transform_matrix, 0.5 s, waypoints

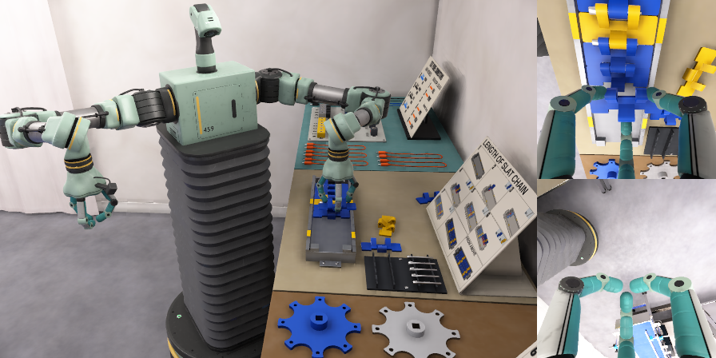R 387 -464 213, 0 0 -100, 6 -100 0, 12, tips 0 -14 132, 12 7 132, -12 7 133. L 451 221 93, 0 1 -100, 5 100 1, 58, tips 0 38 146, 35 -19 146, -29 -17 146. Base. Camera 1445 -520 807, -79 41 -45, 47 88 -4
right matrix: 0.998 0.063 0.002 0.387 0.063 -0.998 0.001 -0.464 0.002 -0.001 -1.000 0.213; gripper: 0.012; thumb: 0.000 -0.014 0.132; index: 0.012 0.007 0.132; middle: -0.012 0.007 0.133
left matrix: -0.999 0.049 0.000 0.451 0.049 0.999 0.006 0.221 0.000 0.006 -1.000 0.093; gripper: 0.058; thumb: 0.000 0.038 0.146; index: 0.035 -0.019 0.146; middle: -0.029 -0.017 0.146
base: 0.000 0.000 0.000

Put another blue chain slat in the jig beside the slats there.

right index: 0.012 0.007 0.133
left matrix: -0.996 0.094 0.002 0.452 0.094 0.996 0.001 0.197 -0.002 0.001 -1.000 0.074; gripper: 0.044; thumb: 0.001 0.025 0.143; index: 0.019 -0.006 0.140; middle: -0.022 -0.012 0.144
